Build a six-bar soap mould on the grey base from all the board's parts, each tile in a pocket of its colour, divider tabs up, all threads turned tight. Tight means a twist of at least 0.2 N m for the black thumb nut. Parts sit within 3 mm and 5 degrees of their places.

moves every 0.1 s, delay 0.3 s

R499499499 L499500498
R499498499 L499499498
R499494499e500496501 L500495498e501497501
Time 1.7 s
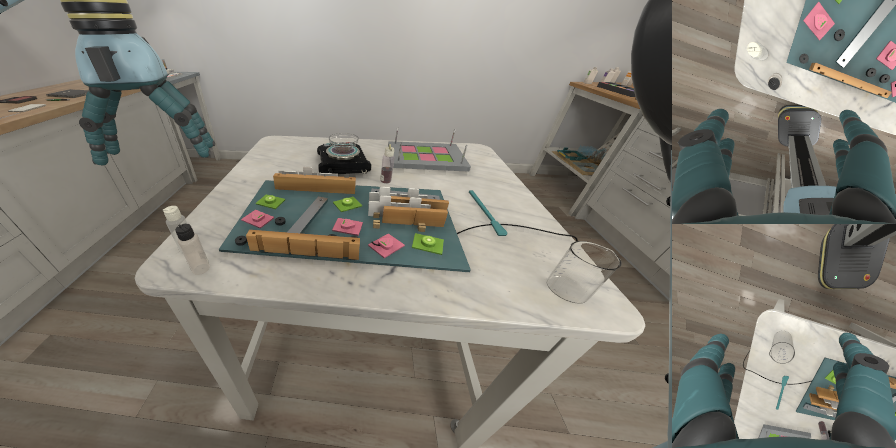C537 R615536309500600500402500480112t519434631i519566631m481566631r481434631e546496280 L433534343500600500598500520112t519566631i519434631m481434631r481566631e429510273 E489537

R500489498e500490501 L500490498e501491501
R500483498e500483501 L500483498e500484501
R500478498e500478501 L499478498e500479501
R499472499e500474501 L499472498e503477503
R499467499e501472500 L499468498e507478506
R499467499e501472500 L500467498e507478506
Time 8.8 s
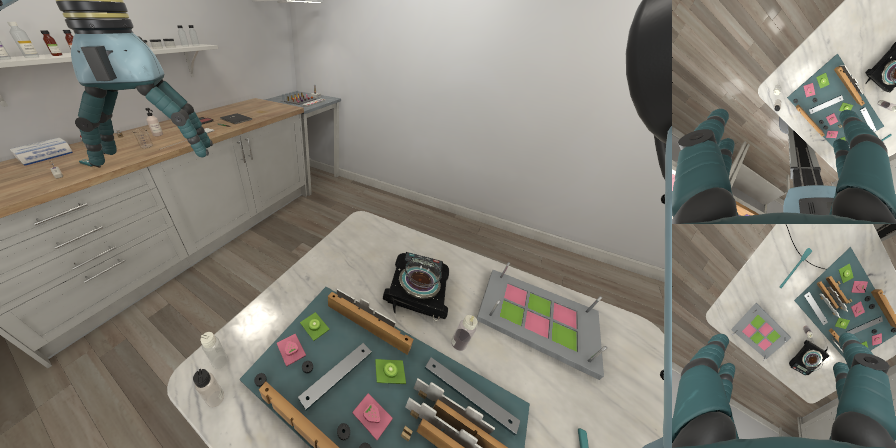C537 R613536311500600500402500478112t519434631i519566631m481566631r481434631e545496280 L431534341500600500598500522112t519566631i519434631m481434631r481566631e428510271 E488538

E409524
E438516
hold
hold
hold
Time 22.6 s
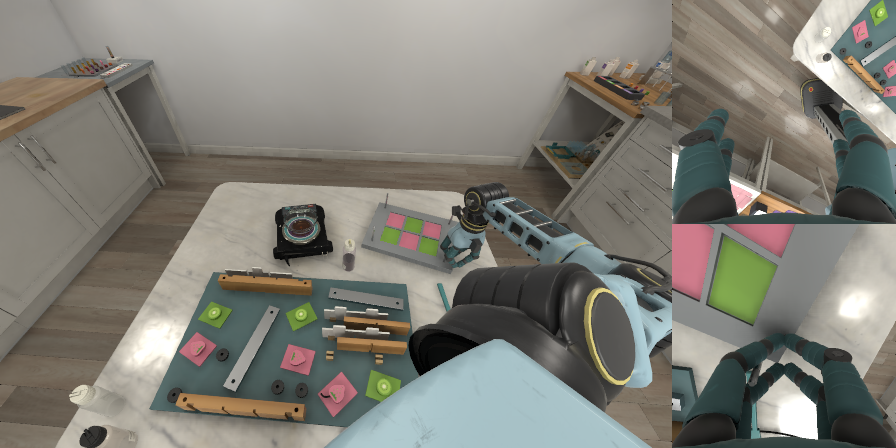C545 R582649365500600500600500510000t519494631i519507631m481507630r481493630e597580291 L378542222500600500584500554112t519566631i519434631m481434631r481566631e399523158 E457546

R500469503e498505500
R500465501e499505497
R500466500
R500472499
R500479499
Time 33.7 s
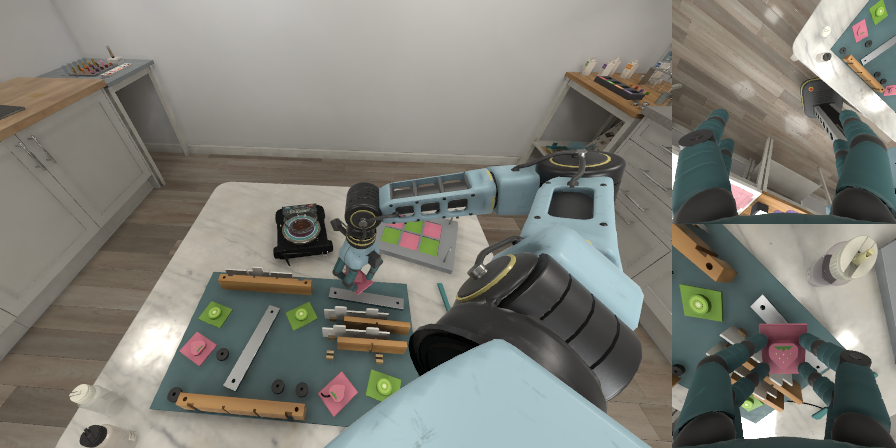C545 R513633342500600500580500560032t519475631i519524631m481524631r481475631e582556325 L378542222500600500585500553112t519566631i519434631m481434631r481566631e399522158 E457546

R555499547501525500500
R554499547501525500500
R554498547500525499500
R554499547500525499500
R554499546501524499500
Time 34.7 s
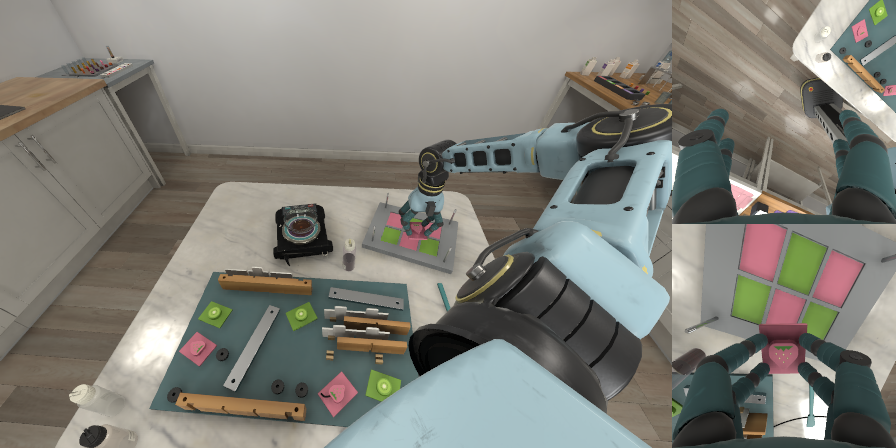C545 R557633382499600500600501493032t519475631i519524631m481524631r481475631e587540320 L378542222500600500585500553112t519566631i519434631m481434631r481566631e399522158 E457546

R531537524500515500500
R517539512
R507533504
R501521500
hold
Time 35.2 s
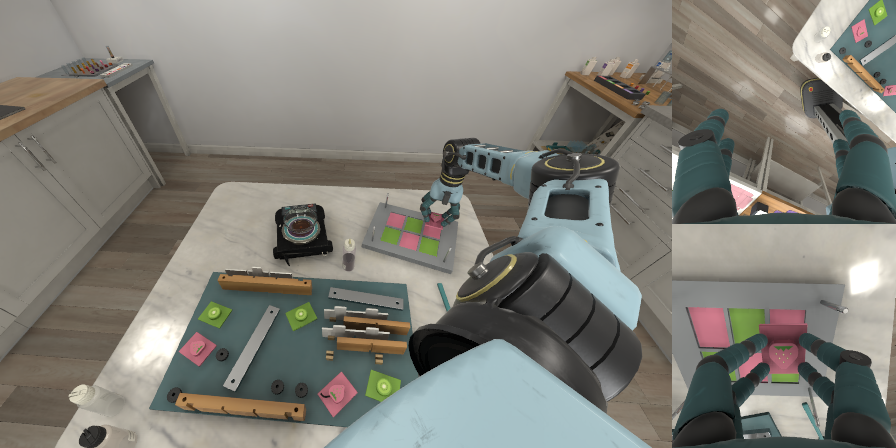C545 R576641397499600500593501464032t519475631i519524631m481524631r481475631e582558325 L378542222500600500585500553112t519566631i519434631m481434631r481566631e399522158 E457546

hold
R500500498500500499500
R500500499
hold
hold
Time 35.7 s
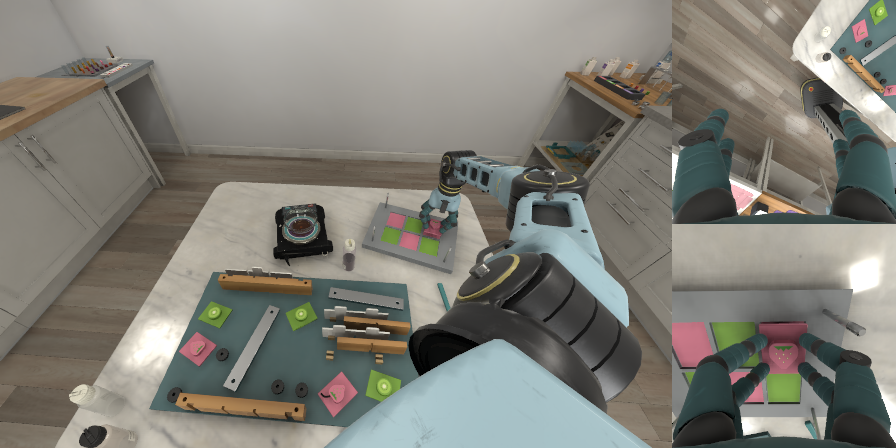C545 R577648398500600500593500463032t519475631i519524631m481524631r481475631e578566327 L378542222500600500585500553112t519566631i519434631m481434631r481566631e399522158 E457546

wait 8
R499498498
hold
hold
hold
R499501497
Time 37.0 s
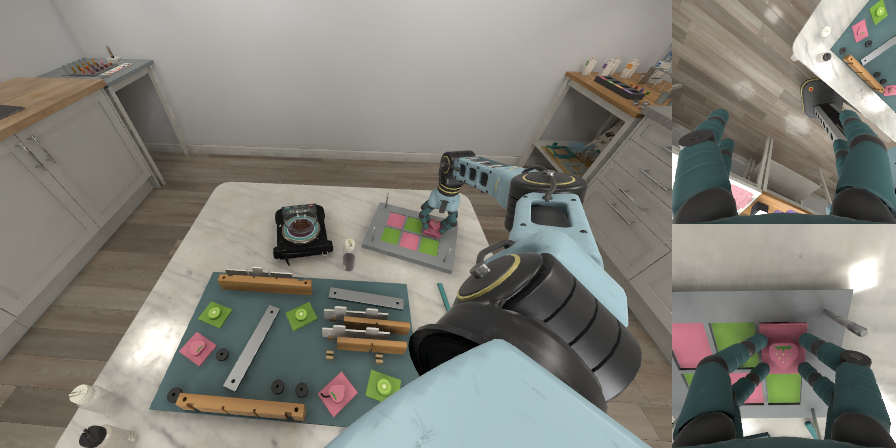C545 R577648398500600500593500463032t519475631i519524631m481524631r481475631e578566327 L378542222500600500585500553112t519566631i519434631m481434631r481566631e399522158 E457546

R499503497
R499504497
R499505498500500501500
R500505498
R500504499
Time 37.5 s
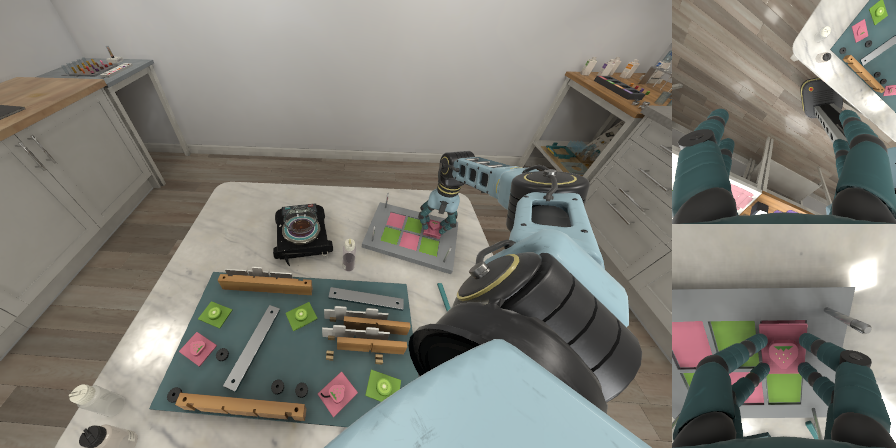C545 R576649398500600500593500463032t519475631i519524631m481524631r481475631e578566326 L378542222500600500585500553112t519566631i519434631m481434631r481566631e399522158 E457546

hold
hold
hold
Ri500480493m500480493
Rt500510497i500485495m500485495r500515495
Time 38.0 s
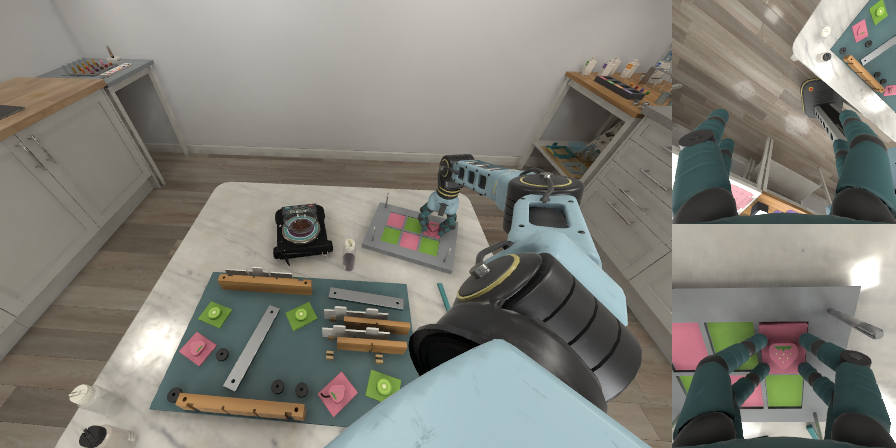C545 R576651398500600500593500463032t519475631i519524631m481524631r481475631e577567327 L378542222500600500585500553112t519566631i519434631m481434631r481566631e399522158 E457546

Rt500503499i500496498m500496498r500505498
Rt500498500i500503500m500503500r500498500
Rt500497500i500504500m500504500r500496500
R500500498t500496500i500505500m500505500
Rt500498500i500503500m500503500
Rm500501500r500499500
hold
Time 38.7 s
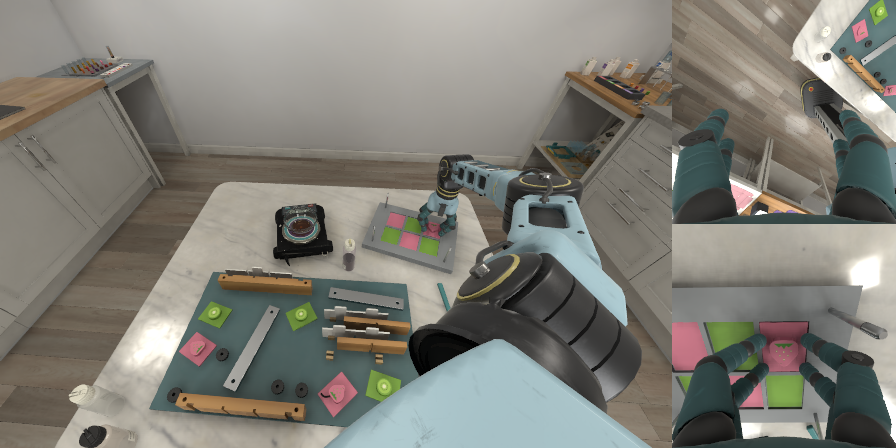C545 R576651398500600500593500463037t519474631i519526631m481526631r481474631e577567327 L378542222500600500585500553112t519566631i519434631m481434631r481566631e399522158 E457546

hold
R500488499
R500476499
R498456498500499500500
R493442495500498500500
R480436489500494500500
R464439481500489500500
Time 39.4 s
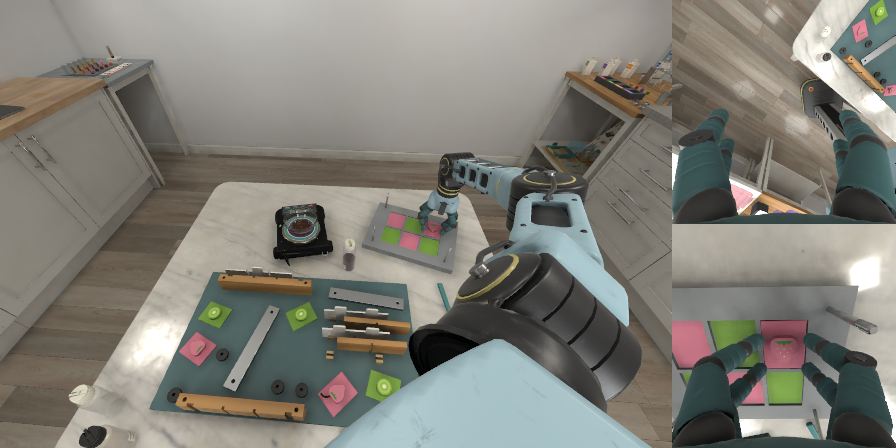C545 R576648398500600500593500463040t519472631i519528631m481528631r481472631e579565326 L378542222500600500585500553112t519566631i519434631m481434631r481566631e399522158 E457546

R448453474500485500500
R437468469499482500500
R431482466499480501500
R428491465499478501500
R427496465499478501500
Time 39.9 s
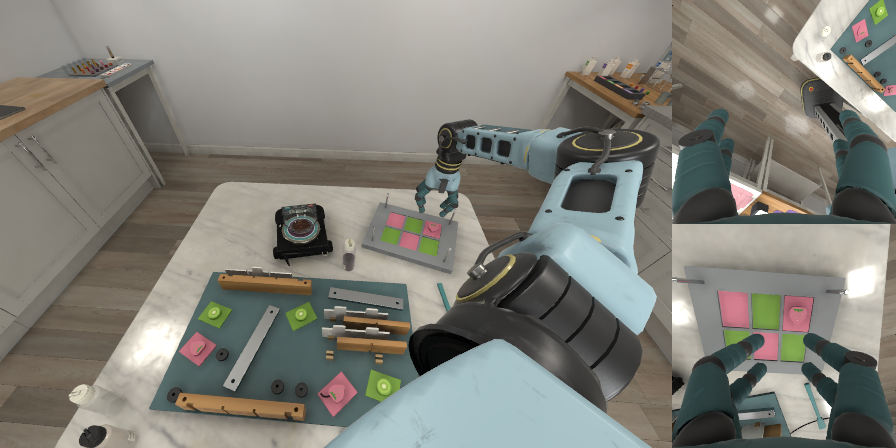C545 R566625394500600501596500472040t519472631i519528631m481528631r481472631e585546323 L378542222500600500585500553112t519566631i519434631m481434631r481566631e399522158 E457546

R426498464499478501500
R425499465500478501500
R425499465500478501500
R426499466500478501500e473550516
R426499466500478501500
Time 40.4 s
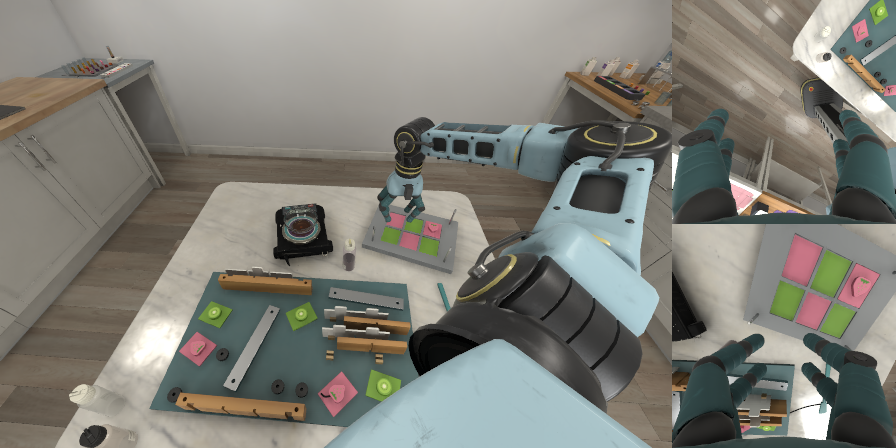C545 R537621380501600500600499502040t519472631i519528631m481528631r481472631e585547323 L378542222500600500585500553112t519566631i519434631m481434631r481566631e399522158 E457546

R426499466500478501500
R426499465500478500500
R426499465500478500500
R426498465500478500500
R427498465500478501500
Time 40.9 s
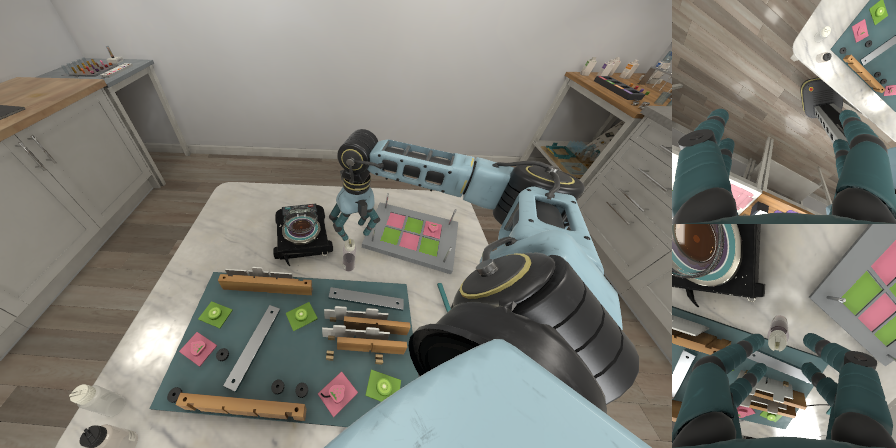C545 R506621366500600500594500533040t519472631i519528631m481528631r481472631e573567329 L378542222500600500585500553112t519566631i519434631m481434631r481566631e399522158 E457546

R427499465500478501500
R427499465500478501500
R427499466500478501500e433501502
R427499466501479501500
R428500466501479501500
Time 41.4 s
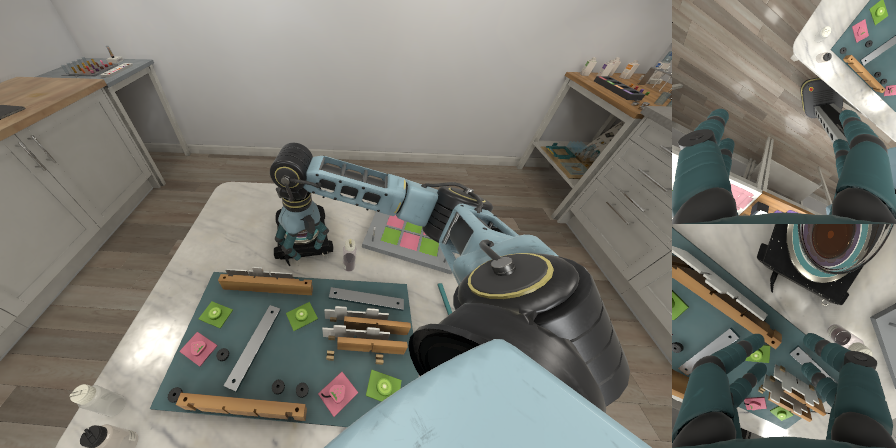C545 R476621352501600500579500561040t519472631i519528631m481528631r481472631e549580334 L378542222500600500585500553112t519566631i519434631m481434631r481566631e399523158 E457546

R429504466500479501500
R430511467500479501500
R436525470500480501500
R444539473500483501500
R460549481500488502500
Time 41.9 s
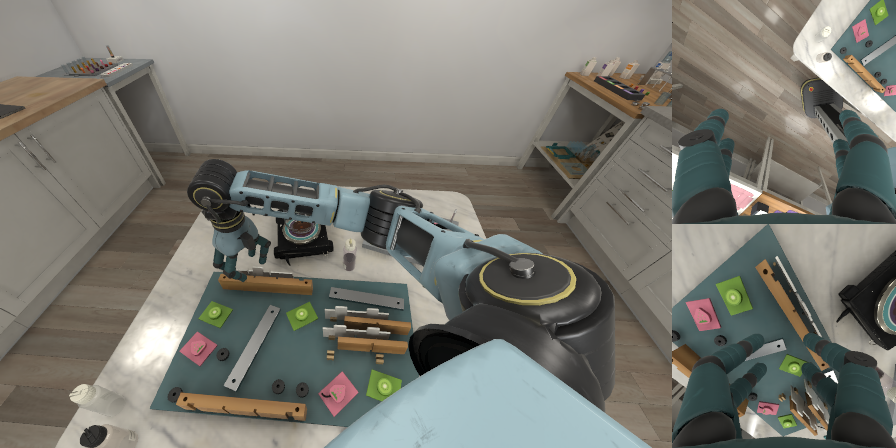C545 R445621338501600500557499582040t519472631i519528631m481528631r481472631e520579332 L378542222500600500585500553112t519566631i519434631m481434631r481566631e400522158 E457546

R476551488500492502500
R490545495
R498534499
R501521501
hold
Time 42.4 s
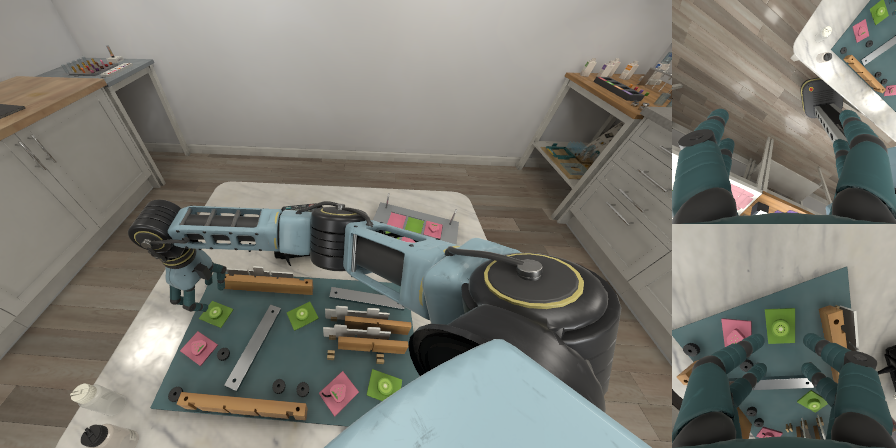C545 R423636328501600500537500593040t519472631i519528631m481528631r481472631e500579322 L378542222500600500585500553112t519566631i519434631m481434631r481566631e400522158 E457546

R502504500
hold
hold
hold
hold
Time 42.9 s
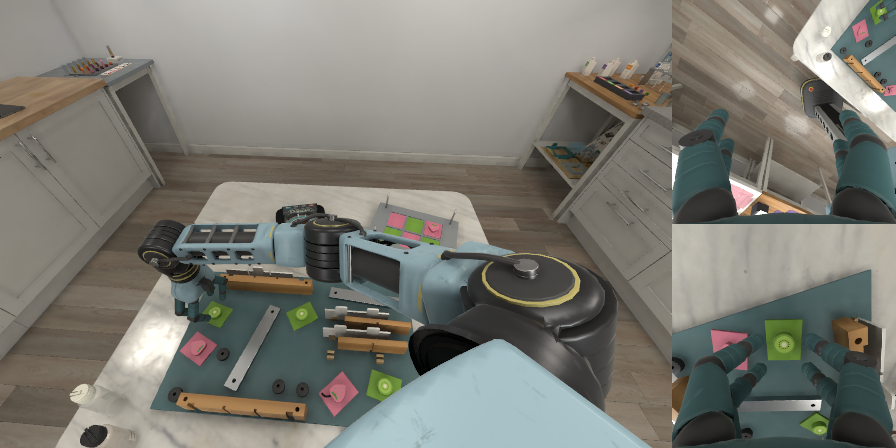C545 R422645328500600500536500593040t519472631i519528631m481528631r481472631e498582319 L378542222500600500585500553112t519566631i519434631m481434631r481566631e400522158 E457546

hold
R503499501
hold
R503500501
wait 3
R503504498
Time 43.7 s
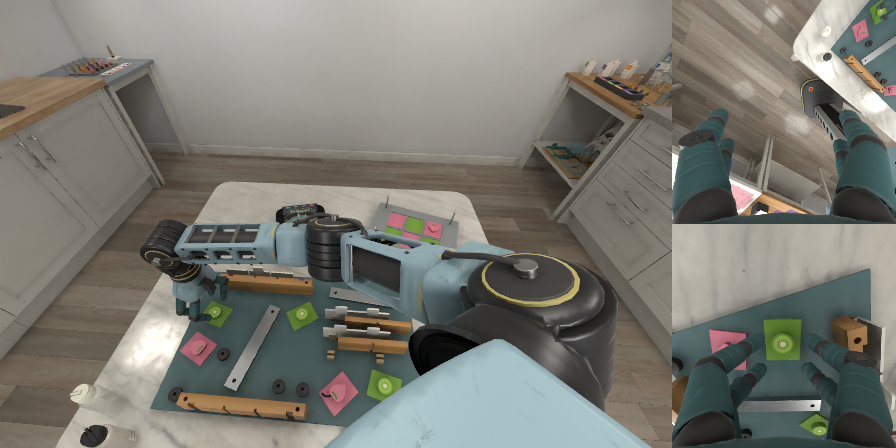C545 R422645328500600500536500593040t519472631i519528631m481528631r481472631e498582319 L378542222500600500585500553112t519566631i519434631m481434631r481566631e400522158 E457546

R504510497500499500500
R504517497
R503520499
R502519499
R501515500
R501509500
